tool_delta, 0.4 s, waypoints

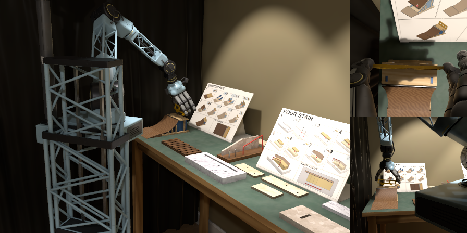R 44 513 2274, 32 91 25, 49 7 -87, 148, tips 0 -87 177, 30 104 172, 0 85 178, -30 104 172. Camera 1505, 0 25 97, 100 -1 0

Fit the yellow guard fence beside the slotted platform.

R493500504494518496485t500504501m500494502r500500500
